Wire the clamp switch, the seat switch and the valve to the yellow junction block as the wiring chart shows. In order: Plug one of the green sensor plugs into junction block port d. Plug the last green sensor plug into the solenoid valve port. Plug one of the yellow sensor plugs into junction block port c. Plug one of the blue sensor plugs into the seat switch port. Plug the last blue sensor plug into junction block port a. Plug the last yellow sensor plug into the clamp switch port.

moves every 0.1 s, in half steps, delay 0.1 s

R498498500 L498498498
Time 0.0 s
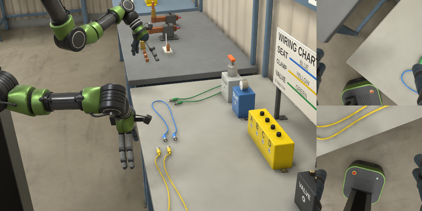C527 R469676534511599503488504401126t500425646i512574647m488574647e375616526 L476664723515598515570500429126t500575645i512426647m488426647e404618659

hold
hold
L496498500
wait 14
R496498498500498498500t500501500i500499500m500499500 L498498498502502498500t500499500i500501500m500501500
R488498494496484490500t500509500i500491500m500491500 L494500492508516496500t500491500i500509500m500509500
R480498492494468478500t500512500i500488500m500488500 L490506484516534494500t500488500i500512500m500512500
R472500488488450468500t500511500i500489500m500489500 L486510474526552494500t500489500i500511500m500511500
R464500486482438460500t500510499i500490499m500490499 L482514468532564494500t500489500i500511500m500511500
R462500482476432458500t500511500i500489500m500489500 L482514466538572494500t500489500i500511500m500511500
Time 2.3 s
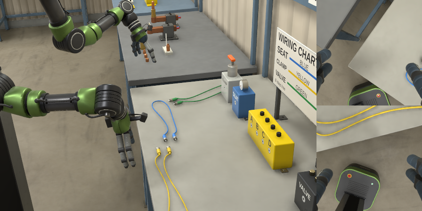C527 R467676533520598502503502400109t500436646i512562647m488562647e370618527 L475665721520596519559504419109t500564646i512437647m488437647e402620656

R460498482470430458500t500511500i500489500m500489500 L480516464540574496500t500489500i500511500m500511500
R462498482466430460500t500512500i500488500m500488500 L480516464544574500500t500489500i500511500m500511500
R462500484462430464500t500511497i500489496m500489496 L480516462544574504500t500489498i500511497m500511497
R462500484458430470500t500511493i500489492m500489492 L480516460546572508500t500489493i500511492m500511492
R462500482454430474500t500512486i500487485m500487485 L478516458544572512500t500488488i500512487m500512487
